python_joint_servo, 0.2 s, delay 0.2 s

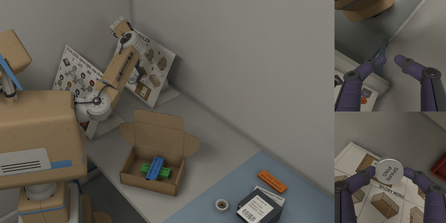R joints 123 37 -132 64 -81 31 53, 464 -445 940, 0 0 -100, 55 84 0, 42, tips 0 -31 146, 0 27 146. L joints 124 9 -113 99 -68 28 69, 385 118 930, 0 0 -100, 33 94 0, 12, tips 0 15 146, 0 -14 147. Torso joints 429. Base. Camera -1019 -335 1983, 75 -15 -65, -19 -98 0
right.servo_j([2.150, 0.649, -2.309, 1.115, -1.410, 0.546, 0.932])
right.gripper.move(0.042)
right.move_thumb(0.000, -0.031, 0.146)
right.move_index(0.000, 0.027, 0.146)
left.servo_j([2.156, 0.158, -1.972, 1.726, -1.185, 0.480, 1.212])
left.gripper.move(0.012)
left.move_thumb(0.000, 0.015, 0.146)
left.move_index(0.000, -0.014, 0.147)
torso.move(0.429)
base.move(0.000, 0.000, 0.000)

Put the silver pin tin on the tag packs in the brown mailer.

right.servo_j([2.155, 0.658, -2.305, 1.128, -1.411, 0.539, 0.937])
right.gripper.move(0.027)
right.move_thumb(0.000, -0.018, 0.143)
right.move_index(0.000, 0.009, 0.141)
left.servo_j([2.158, 0.158, -1.967, 1.735, -1.187, 0.478, 1.221])
left.gripper.move(0.013)
left.move_thumb(0.000, 0.016, 0.146)
left.move_index(0.000, -0.014, 0.146)
base.move(-0.015, -0.012, -0.023)
